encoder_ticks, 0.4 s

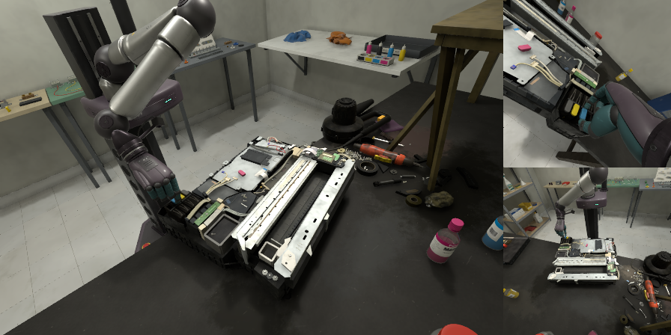R joints -21 71 -66 125 131 73 -117, 452 -169 115, 9 0 -100, 100 -3 9, 12, tips 14 27 124, 15 65 125, 7 43 69, -10 41 61, -21 40 55. Torso joints 760. Base. Camera 954 -384 583, -53 57 -63, 79 61 -11
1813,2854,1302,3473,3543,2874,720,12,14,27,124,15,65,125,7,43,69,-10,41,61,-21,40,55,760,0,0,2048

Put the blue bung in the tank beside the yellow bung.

1803,2850,1303,3478,3551,2855,736,0,14,31,123,16,62,124,7,43,69,-10,41,61,-21,40,55,760,0,0,2048
